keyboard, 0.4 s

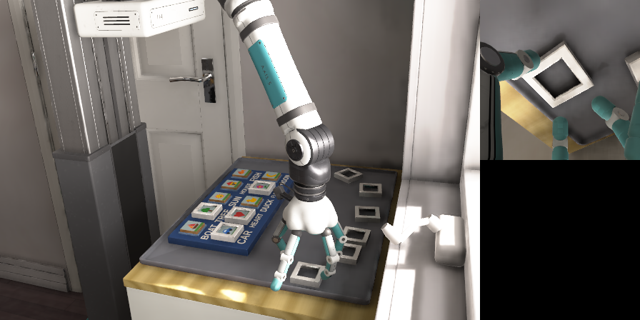R 108 568 843, 0 100 0, 93 0 -38, 71, tips 0 -44 147, 112 -37 130, 25 35 147, -25 35 147, -111 -36 131. Camera 612, -2 37 93, 100 6 0

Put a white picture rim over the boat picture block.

> f18 little -2 -1 -1
